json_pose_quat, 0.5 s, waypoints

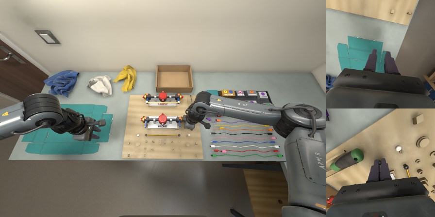R 430 -150 34, 1 4 -100, -96 29 0, 8. L 348 331 172, 0 0 -100, -100 1 0, 25. Base. Head 0 66. Camera 219 0 768, 41 0 -91, 0 -100 0
{"right": {"position": [0.430, -0.150, 0.034], "rotation": [0.015, -0.596, 0.803, 0.011], "gripper": 0.008}, "left": {"position": [0.348, 0.331, 0.172], "rotation": [0.001, -0.704, 0.710, -0.001], "gripper": 0.025}, "base": [0.000, 0.000, 0.000], "head": [-0.002, 1.152]}

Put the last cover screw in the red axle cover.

{"right": {"position": [0.427, -0.157, 0.045], "rotation": [0.011, -0.808, 0.588, 0.015], "gripper": 0.000}}
